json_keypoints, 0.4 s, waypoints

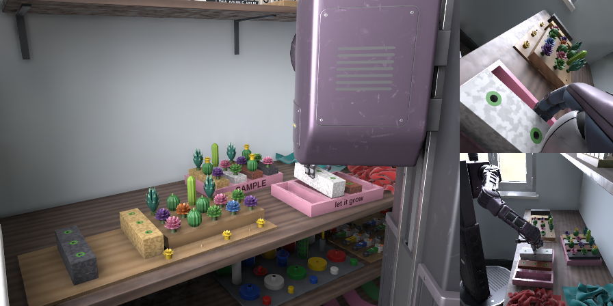R 25 -562 865, 8 -8 -99, 83 56 2, 42, tips 13 12 104, 20 66 105, 6 67 105, -8 36 47, -18 35 43. Base. Camera 141 566 1227, 13 -96 -26, -99 -13 -2
{"arm": {"points": [14.7, -552.1, 984.6, -1.0, -579.7, 864.7, 50.6, -544.5, 866.2], "thumb": [12.7, 11.5, 104.5], "index": [20.1, 66.4, 105.3], "middle": [5.9, 66.7, 105.4], "ring": [-8.3, 35.7, 47.0], "little": [-18.3, 35.1, 42.7]}, "base": [0.0, 0.0, 0.000]}

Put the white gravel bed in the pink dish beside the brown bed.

{"arm": {"points": [13.5, -548.9, 976.6, 4.0, -572.3, 856.9, 43.0, -545.7, 857.9], "thumb": [14.5, 37.1, 98.5], "index": [18.9, 54.3, 103.2], "middle": [5.1, 52.0, 101.2], "ring": [-8.4, 35.5, 46.8], "little": [-17.8, 34.2, 43.3]}, "base": [-0.1, 0.0, 0.000]}
